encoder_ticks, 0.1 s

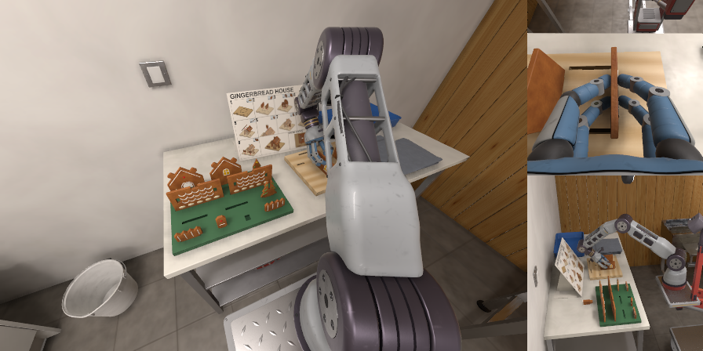R joints 24 54 76 -19 91 -110, 727 -290 64, -70 -4 -71, -5 100 -1, 5, tips 18 -11 147, 18 10 146, -18 11 147, -18 -10 146. Torso joints 406. Base. Camera 290 159 531, 67 -27 -69, -38 -93 0
2324,2662,2912,1830,3087,793,5,18,-11,147,18,10,146,-18,11,147,-18,-10,146,406,0,0,2048

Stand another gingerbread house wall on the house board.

2324,2662,2913,1830,3087,794,8,18,-12,147,18,12,146,-18,12,147,-18,-12,146,406,0,0,2048
